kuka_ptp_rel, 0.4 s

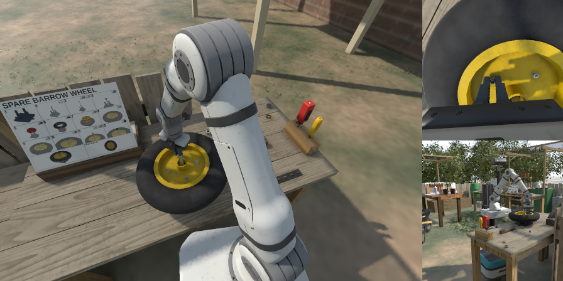R joints -27 29 114 -1 36 60, 489 218 131, 1 0 -100, -53 -85 0, 10. Torso joints 528. Base. Head -7 49. Camera 1 140 757, 65 -8 -75, -13 -99 0

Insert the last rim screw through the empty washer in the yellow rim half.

PTP_REL {A1 0.20, A2 0.33, A3 -0.14, A4 0.01, A5 -0.19, A6 -0.20}
GRIP(7.2)
